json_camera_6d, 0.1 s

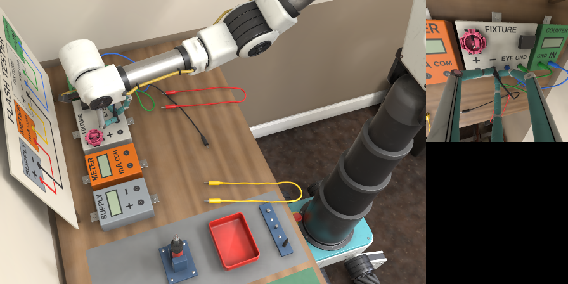R -265 -77 1125, 1 29 96, 18 -94 29, 5, tips 0 -14 197, 3 5 197, -4 5 198. Base. Camera 981, 5 -55 -84
{"arm": {"position": [-0.265, -0.077, 1.125], "rotation": [-0.983, -0.171, 0.060, 0.181, -0.941, 0.286], "gripper": 0.005, "thumb": [0.000, -0.014, 0.197], "index": [0.003, 0.005, 0.197], "middle": [-0.004, 0.005, 0.198]}, "base": [0.000, 0.000, 0.000]}

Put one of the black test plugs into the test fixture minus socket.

{"arm": {"position": [-0.264, -0.071, 1.134], "rotation": [-0.983, -0.170, 0.061, 0.181, -0.941, 0.285], "gripper": 0.029, "thumb": [-0.001, 0.007, 0.189], "index": [-0.025, -0.013, 0.181], "middle": [0.024, -0.012, 0.182]}, "base": [0.000, 0.000, 0.000]}
